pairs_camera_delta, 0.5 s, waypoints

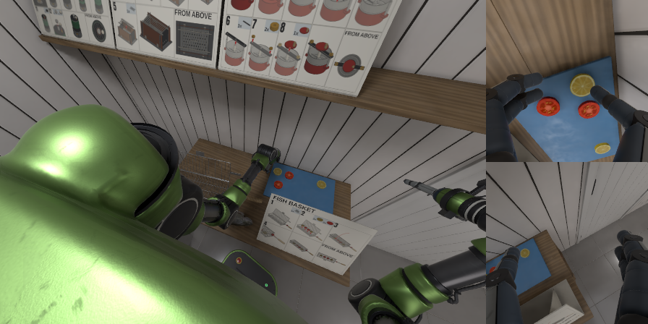R 613 113 519, 49 5 87, 68 60 -42, 126, tips 0 -75 146, 12 74 147, -12 74 147. L 173 27 998, 5 52 85, 70 -63 34, 61, tips 0 40 139, 12 -39 140, -12 -39 140. Base. Camera 1822, 0 -57 -82

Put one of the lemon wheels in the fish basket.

R: position x=+0 y=+0 z=+0 thumb thumb_x=+0 thumb_y=+0 thumb_z=+0 index index_x=+0 index_y=+0 index_z=+0 middle middle_x=+0 middle_y=+0 middle_z=+0 | L: position x=+51 y=+22 z=+44 rotation rx=-0.4 ry=+3.3 rz=+3.4 grip=+1 thumb thumb_x=+0 thumb_y=+0 thumb_z=+0 index index_x=+0 index_y=+0 index_z=+0 middle middle_x=+0 middle_y=+0 middle_z=+0 | base forward=+0 left=+0 turn_left=+0.0
